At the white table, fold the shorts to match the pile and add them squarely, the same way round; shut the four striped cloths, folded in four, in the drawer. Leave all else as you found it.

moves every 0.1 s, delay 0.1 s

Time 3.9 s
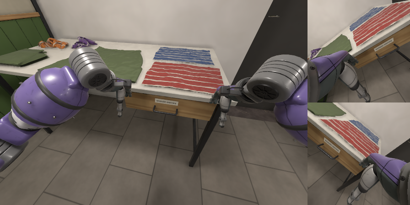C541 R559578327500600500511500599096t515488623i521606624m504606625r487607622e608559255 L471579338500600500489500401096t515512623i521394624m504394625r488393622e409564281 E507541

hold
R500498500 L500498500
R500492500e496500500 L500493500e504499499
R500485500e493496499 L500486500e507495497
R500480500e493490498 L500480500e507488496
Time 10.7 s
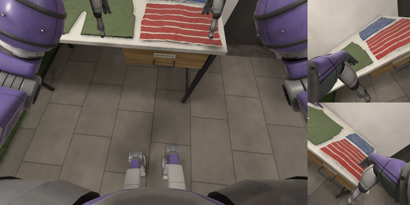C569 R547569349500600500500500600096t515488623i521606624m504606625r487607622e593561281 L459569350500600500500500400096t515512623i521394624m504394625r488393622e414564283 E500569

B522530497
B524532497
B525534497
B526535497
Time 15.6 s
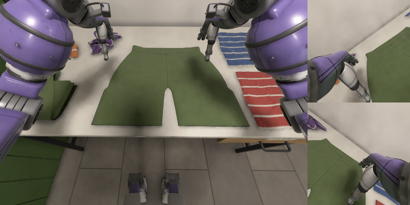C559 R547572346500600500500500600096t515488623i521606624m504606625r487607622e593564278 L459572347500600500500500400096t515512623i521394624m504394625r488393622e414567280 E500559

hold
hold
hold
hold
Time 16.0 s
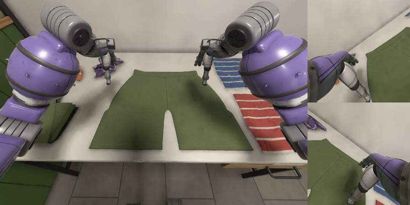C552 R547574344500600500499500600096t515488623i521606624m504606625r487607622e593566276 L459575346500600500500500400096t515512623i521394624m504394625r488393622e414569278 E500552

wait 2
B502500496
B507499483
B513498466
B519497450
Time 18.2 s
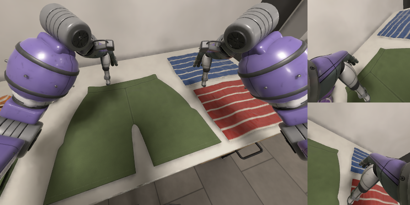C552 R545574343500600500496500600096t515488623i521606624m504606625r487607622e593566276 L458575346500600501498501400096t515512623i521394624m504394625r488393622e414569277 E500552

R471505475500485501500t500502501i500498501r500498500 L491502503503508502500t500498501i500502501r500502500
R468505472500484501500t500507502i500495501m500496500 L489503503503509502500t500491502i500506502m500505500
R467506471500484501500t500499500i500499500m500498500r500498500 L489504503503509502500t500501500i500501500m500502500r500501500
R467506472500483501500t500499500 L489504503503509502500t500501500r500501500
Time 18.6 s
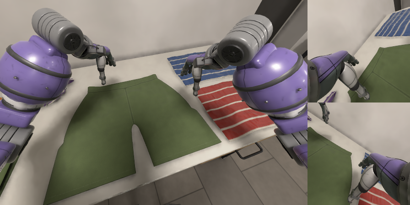C552 R532576331499600500474499597093t515493625i521599626m504603625r488604622e592570274 L454576347497600505486504401093t515506625i521399626m504398625r488396622e410569275 E500552

R468505473500483501500t500499500i500503499m500499500r500498500 L490504503503509502500i500498499m500501500r500502500
R468505473500484501500t500504501 L489504503503508502500m500501500
R468506472500484501500t500502500i500504499m500498500r500498500 L489503503503508502500t500498500i500497499r500502500
R467506471499483501500t500504501i500503499r500499500 L489503503503509502500t500496501i500496499m500501500
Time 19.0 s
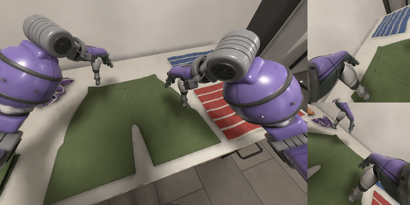C552 R518579319498600501451498587091t515494625i521598627m504602625r488602622e589573274 L449578349494599510473508404093t515509624i521402627m504398625r488398622e405569270 E500552

R467505472500483501500t500511502i500498501m500496501r500498500 L489504504503509502500t500489502i500501500m500503500r500502500
R467505472500484501500t500499500i500499500m500499500r500499500 L489504504503509502500t500499500i500499499m500502500
R468506472500484501500t500504500i500499500m500498500r500498500 L489504503503509502500t500494501i500501500m500502500r500502500
R467506472500483501500t500495498i500501499 L489504503503509502500t500504499i500498499
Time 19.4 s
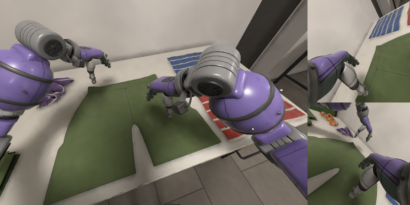C552 R504581307497600500431498572086t515498626i521598626m504599626r488601622e583577275 L444579350493599515460511409086t515502625i521402626m504401625r488400622e401568267 E500552

R467505472500483501500t500501500i500499500r500498500 L489503503503508502500t500498500i500501500m500502500r500502500
R467505472500483501500t500513501i500492501m500494500 L489503503503508502500t500490501i500506501m500504500
R467505472500483501500t500499500i500499500m500500499r500498500 L489504503503509502500t500502499i500501500m500501500r500502500
R468505473500484501500t500503500i500499500m500499500 L490504503503509502500t500498500i500502500m500502500
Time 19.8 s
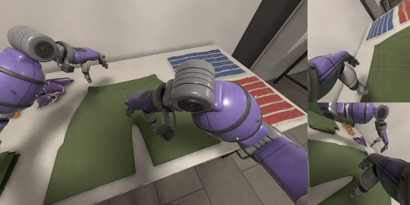C552 R489584295496600500415496552075t515505626i521594627m504595625r488598622e574580277 L439581352492598520448513416077t515497626i521405626m504404625r488402621e398567264 E500552

R467506472500484501500t500493498i500503499r500498500 L490504503503509503500t500505499i500498499r500502500
R465507473500484500500t500499500i500501500m500497501 L489506503503510504500t500499500i500499500
R464508475500485499500t500511501i500493501m500494500r500497500 L488509504503511505500t500489501i500505501m500504500r500503500
R462509476500485499500t500500499i500497500m500498500 L489511504503512506500t500500499i500503499m500502500
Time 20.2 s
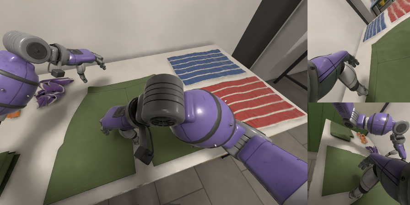C552 R474587283496600499405496530080t515500625i521596626m504595626r488596622e562582279 L435583353491596526435514425080t515499625i521403626m504405625r488404621e396566261 E500552

R462509476500485500500t500506500i500498500m500499500r500497500 L490511503503512506500t500493500i500504500m500503500r500503500
R462509476501485500500t500493499i500504499 L489510503503512506500t500506499i500497499m500501500
R462509476501486500500t500498499i500499499m500498500r500497500 L489510503503512506500t500502499i500502500m500502500r500503500
R462509475501486500500t500498499i500499499e469491505 L489510504503512506500t500496500i500504500m500502500
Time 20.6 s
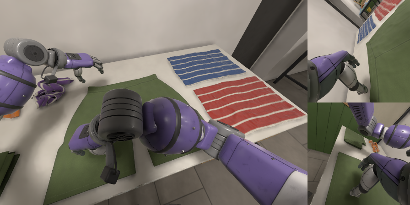C552 R458591272498600499400498508075t515503625i521594626m504592626r488593622e547583280 L430587355487594532422510439074t515496625i521406626m504408625r488407621e394566260 E500552

R462509475500485499500t500502500i500497500m500497500r500497500e472479515 L489511504503512506500t500501500i500501500m500502500r500502500
R463509476500485499500t500504500i500498500e472470520 L489511503503512506500t500499500i501500500r500502500
R463509476500485500500t500514500i500492500m500495499r500497500e470466518 L489511503503513506500t500490500i500505500m500504500r500503500
R463509476500485500500t500502500i500497500m500498500e467467512 L489510504503512506500t500501500i500501500m500502500
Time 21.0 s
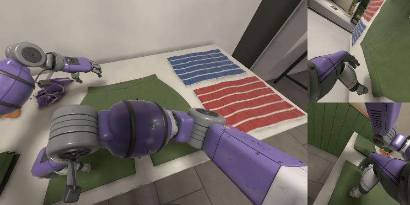C552 R441595261500600499401500485069t515506625i521590626m504589626r488590621e534574285 L425592357486591539411505455070t515495625i521409626m504410625r488410621e394565260 E500552

R464511477500486500500t500511499i500493500m500495499e466479501 L490512504503511506500t500497500i500502500m500502500
R472521483500491500500t500495500i500501500m500501500e475501489 L493524503502508504500t500504499
R483530490500496501500e488516484 L496533502501504502500
R490530494 L499534502
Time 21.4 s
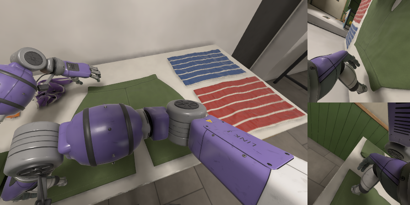C552 R428602253501600500405501469059t515511625i521585626m504586625r488588621e520566286 L421600359486589544405500468065t515492625i521412626m504413625r488412621e395566261 E500552

R494523497 L500526501
R498512499 L500513500
hold
hold
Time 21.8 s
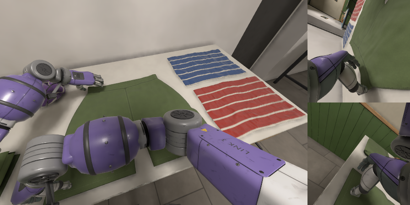C552 R426611251500600500405500468065t515507625i521587626m504588625r488588621e519571282 L421609359485588545405500469067t515494624i521412626m504413625r488412621e397570260 E500552

hold
R499502500 L499502501
R499504500 L499504500
R499506500 L500507500
R500507500e501509494 L500508500
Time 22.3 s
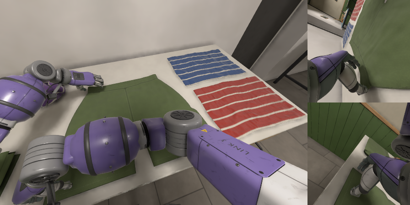C552 R426611251500600500405500468065t515507625i521587626m504588625r488588621e519572281 L421610359485588544405500469067t515494624i521412626m504413625r488412621e398570260 E500552

R500508500e501512491 L499510500
R499509500e500510492 L499509499
R499508500e500506494 L499508499
R500505499 L499506500
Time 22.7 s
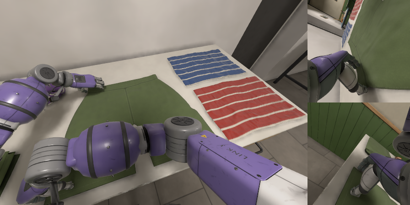C552 R425615251500600500405500468065t515507625i521587626m504588625r488588621e519576279 L421614359485588545405500469067t515494624i521412626m504413625r488412621e398571260 E500552

R500502500
hold
R500501500t500499499 L500501500
hold
Rt500501500i500499500m500498500r500498500 Lt500498500i500502499m500501500r500502500
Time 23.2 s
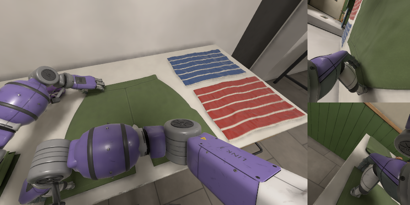C552 R425616251500600500405500468066t515506624i521587626m504588625r488588621e519576278 L420615359485588545405500469067t515494624i521412626m504413625r488412621e399572260 E500552

Rt501510500i500495500m500497500r500493500 L500502500500500499500t500494500i500502500r500505500
R501501501t501521499i500489500m500494500 L500502500501500498500t501484499i500507500m500504499r500505500
R502501501t503535494i500481498m500490499 L501502501501501497500t502471496i500516500m500509499r500505500
R502502500t504542487i500476495m500485497r500495500 L501503501501501497500t503460489i500525497m500514498r500504500
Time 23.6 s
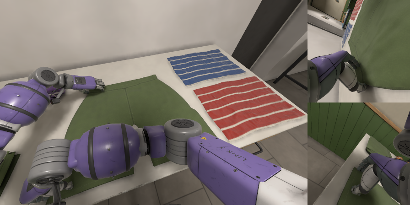C552 R425616251500600500405500468048t514518624i521579626m504583625r488582622e519576278 L421616359488588546405503469053t516483624i521415625m504416625r488417621e399572260 E500552

R501502500t503528491i500481496m500485498r500490500 L501502501t502469490i500523496m500514498r499507500
R501501500t502511497i500491498r500489500 L501502501t501484494m500511498r499509500
R502500501t500497502i500498500m500498500r500494500 L502502501t499503502i500503499m500504500r500506500
Rt499486505i500504501m500502501r500499500 L502501501t498517506i500497501m500498502
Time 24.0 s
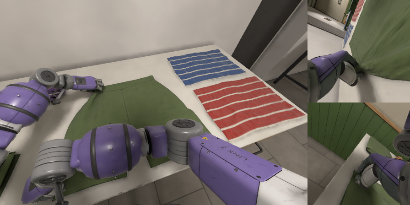C552 R426616251500600500405500468006t517545618i521563623m504568623r488571622e520577278 L421616359490588546405505470005t517453616i521435623m504431623r487425621e399573260 E500552

R502501501t498477506i500510502m500506502r500504500 L502501501t498525507i500492502m500495502r500499500
R502501501i500507502m500502502r500501500 L502501501t498520506i501494503m500498502r500502500
R502501501t499487503i500505502m500501502 L503502501t499510503i501494502
R503502502t500497502i500500501m500499501r500497500 L503502501t500499501i501498502
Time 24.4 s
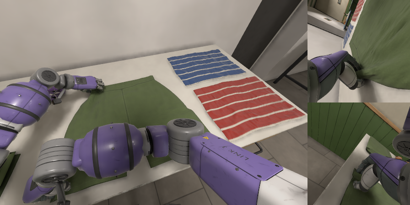C552 R427616252499600500405499468030t515526623i521571625m504572625r488573622e521577279 L422616360490588546405505469032t515477624i521432625m504428625r487427621e400573260 E500552

R503502502t500504500i500498500m500499500r500494500 Lt501492499i500501500m500501500r500506500
R503503502t502519495i500489497m500494498r500494500 L503503501t502478494i500509498m500506498r500507500
Rt503532487i499481494m500489496r500495500 L503503501t503466486i500518494m500511496
R502502501t505537482i499478492m500488496 L502502501t504464482i500521492m500512496r500503500
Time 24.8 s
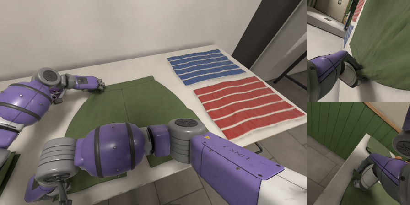C552 R428616252500600500405500468015t516536622i521564624m504568624r488567622e522577279 L423616360490588546405505470012t516462621i520437624m504432624r488434621e400573260 E500552

R502501501t504526487m500491497r500497500 L501502501t503476487i499517493m500509497r500503500
R502500501i500482494m500492498r500497500 L502502500t503477488i499518493m500507498r500503500
R502501501t504525486i500481493m500491498r500496500 L502502500t503477487i499519493m500507498r500503500
R502501501t504526485i499479492m501490497r500496500 L502502501t504476487i500520493m500508498r500503500
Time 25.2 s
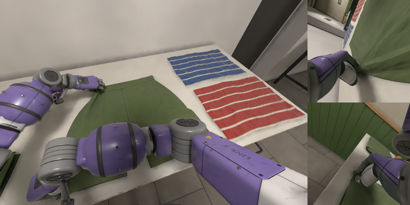C552 R429616252499600500405499468003t516544620i521562624m504563623r488563622e523577279 L424616360490588546405505470000t516454619i521439623m504438623r488438621e400573261 E500552

R503501501t504527484i499479491m501489496r500496500 L503502501t504475486i499521492m501509497r500503500
Ri499478491 L503502501i499521491m501509497r500503500
Rt504528484m500489496 Lt504474485i499522491m501510497r500503500
R501502501r500498500 Lt504474485i501523491
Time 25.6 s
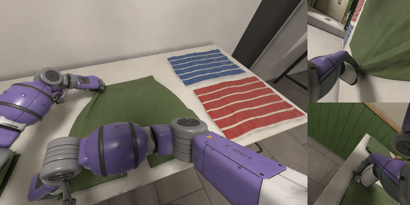C552 R429616252499600500405499468002t517544620i522561624m505562624r488559622e523577279 L425616360490588546405505470000t516454620i519439624m504440624r488441622e401573261 E500552

Rt504529483i499478491m500489496 Lt505473484r500502500
Ri499477491m501488496 L500501501m500510496
R501502501r500498499 Lt506472484i503524490r500502500
Rt502530482m500488495 L501501501
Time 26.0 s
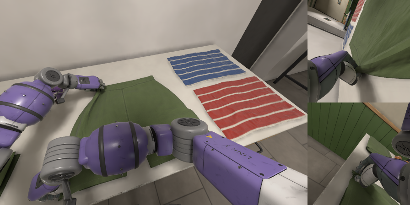C552 R430616253499600500405499468002t519544621i526560625m505561625r488558622e524577279 L425616360490588546405505470000t515455620i517440625m504441624r488443622e401573261 E500552

Ri494478490m500488495r500498500 Lt505471483m501510495
Rt502531482 Li500525489m501511495r500501500
L500503500r500501500
Rm500488495
Ri494477490m500487495 Lt504470482
hold
